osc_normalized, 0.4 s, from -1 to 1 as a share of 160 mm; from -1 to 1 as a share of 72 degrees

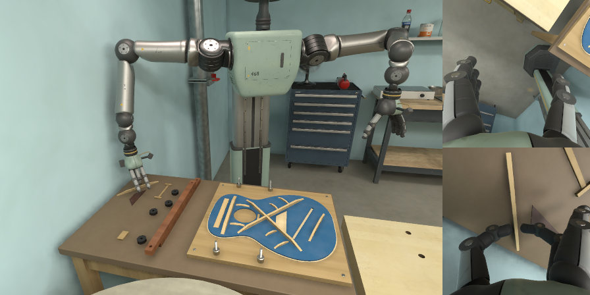R 121 -616 30, 11 5 -99, 90 42 12, 12, tips 0 -16 129, 23 98 134, 0 14 130, -23 101 131. L 371 413 276, -1 1 -100, 0 -100 -1, 126, tips 0 76 145, 23 -74 147, 0 -74 147, -23 -74 147. Base. Camera 1226 -391 670, -90 15 -41, 17 98 -3

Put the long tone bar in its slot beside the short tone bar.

[0.000, -0.001, -0.061, 0.000, 0.000, 0.000, 0.81, 0.000, 0.000, 0.000, 0.000, 0.000, 0.000, 0.000, 0.000, 0.000, 0.000, 0.000, 0.000, 0.000, 0.000, 0.000, 0.000, 0.000, 0.000, -1.00, 0.000, 0.000, 0.000, 0.000, 0.000, 0.000, 0.000, 0.000, 0.000, 0.000, 0.000, 0.000, 0.000, 0.000, 0.000]
